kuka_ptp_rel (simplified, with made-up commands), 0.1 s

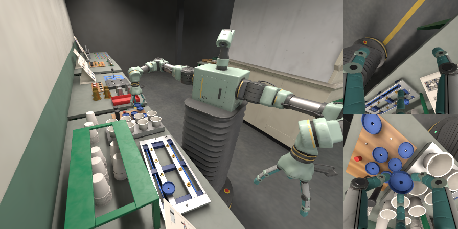R joints 86 107 -90 119 -124 104 86, 239 -546 162, 0 0 -100, 28 96 0, 52, tips 0 -35 146, 29 17 146, -30 17 146. L joints 104 80 -98 111 -124 116 43, 386 456 220, 0 0 -100, 62 78 0, 142, tips 0 82 147, 71 -41 147, -71 -41 147. Torso joints 388. Base. Camera 914 386 708, -66 -56 -49, -66 75 2

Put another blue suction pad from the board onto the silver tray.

R: PTP_REL {A1 -0.22, A2 -2.70, A3 0.56, A4 2.67, A5 -0.25, A6 0.52, A7 2.98}
R: GRIP(37.5)
